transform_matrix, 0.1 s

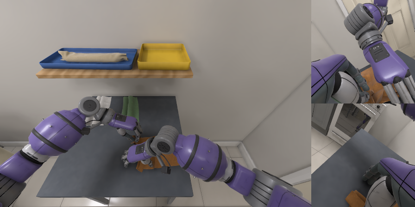R 348 72 15, 0 2 -100, 3 100 2, 89, tips 15 -6 124, 21 98 126, 4 98 126, -13 99 122. L 427 92 87, -14 -24 -96, -4 97 -24, 0, tips 16 -42 123, 21 -56 125, 5 -55 125, -13 -52 122. Base. Head 0 45. Camera 166 0 561, 71 0 -70, 0 -100 0
right matrix: -1.000 0.031 0.002 0.348 0.031 0.999 0.020 0.072 -0.002 0.020 -1.000 0.015; gripper: 0.089; thumb: 0.015 -0.006 0.124; index: 0.021 0.098 0.126; middle: 0.004 0.098 0.126; ring: -0.013 0.099 0.122
left matrix: -0.990 -0.039 -0.135 0.427 -0.005 0.970 -0.242 0.092 0.141 -0.239 -0.961 0.087; gripper: 0.000; thumb: 0.016 -0.042 0.123; index: 0.021 -0.056 0.125; middle: 0.005 -0.055 0.125; ring: -0.013 -0.052 0.122
base: 0.000 0.000 0.000
head: -0.001 0.780

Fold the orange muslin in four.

right matrix: -1.000 0.022 0.001 0.347 0.022 0.997 0.070 0.070 0.000 0.070 -0.998 0.017; gripper: 0.081; thumb: 0.015 0.002 0.125; index: 0.021 0.096 0.126; middle: 0.004 0.096 0.126; ring: -0.013 0.093 0.122
left matrix: -0.990 -0.039 -0.136 0.427 -0.005 0.970 -0.242 0.092 0.141 -0.239 -0.961 0.087; thumb: 0.017 -0.054 0.118; index: 0.021 -0.048 0.122; middle: 0.005 -0.052 0.123
